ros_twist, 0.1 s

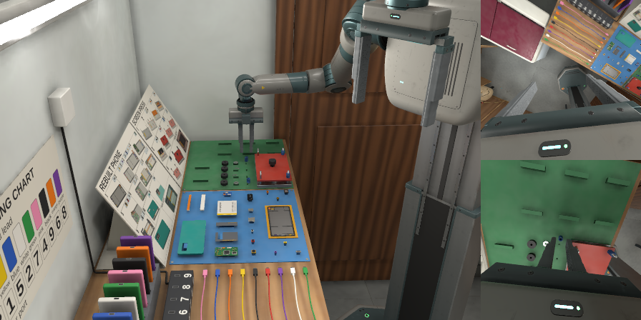R 146 -693 55, 0 1 -100, -80 60 0, 26. L 500 152 562, 0 0 -100, 0 -100 0, 128. Base. Camera 1152 577 843, -54 -70 -46, -79 62 -2

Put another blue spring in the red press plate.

right_twist: {linear: {x: 0.000, y: 0.000, z: 0.000}, angular: {x: 0.00, y: 0.00, z: 0.00}}
right_gripper: {position: 0.026}
left_twist: {linear: {x: 0.000, y: 0.000, z: 0.000}, angular: {x: 0.00, y: 0.00, z: 0.00}}
left_gripper: {position: 0.128}
cmd_vel: {linear: {x: 0.000, y: 0.000}, angular: {z: 0.00}}
